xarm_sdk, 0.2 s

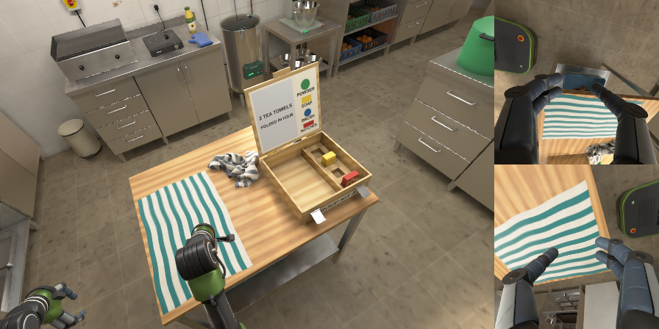R 539 -213 202, 15 0 -99, -97 21 -14, 55, tips 0 -37 146, 12 36 147, -12 36 147. L 541 208 202, 14 0 -99, 97 20 14, 43, tips 0 31 145, 12 -29 147, -12 -29 146. Base. Camera 204 -290 952, 63 -16 -76, -36 -93 -11
right.set_servo_cartesian([539.5, -213.0, 201.7, -171.8, 1.7, -102.2])
right.set_gripper_position(372)
right.move_thumb(0.0, -36.6, 145.6)
right.move_index(11.5, 35.6, 146.9)
right.move_middle(-11.5, 35.7, 146.9)
left.set_servo_cartesian([541.4, 208.4, 201.8, 172.2, 1.5, 101.7])
left.set_gripper_position(288)
left.move_thumb(0.0, 30.5, 145.2)
left.move_index(11.5, -29.3, 146.5)
left.move_middle(-11.5, -29.4, 146.4)
base.move(0.0, 0.0, 0.0)

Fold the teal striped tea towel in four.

right.set_servo_cartesian([539.8, -213.2, 201.5, -171.8, 1.7, -102.2])
right.set_gripper_position(376)
right.move_thumb(0.0, -36.9, 145.6)
right.move_index(11.5, 36.2, 147.1)
right.move_middle(-11.5, 36.2, 147.1)
left.set_servo_cartesian([541.7, 208.2, 201.7, 172.2, 1.5, 101.7])
left.set_gripper_position(287)
left.move_thumb(0.0, 30.6, 145.1)
left.move_index(11.5, -28.5, 146.5)
left.move_middle(-11.5, -28.9, 146.3)
base.move(1.5, 36.8, -4.3)
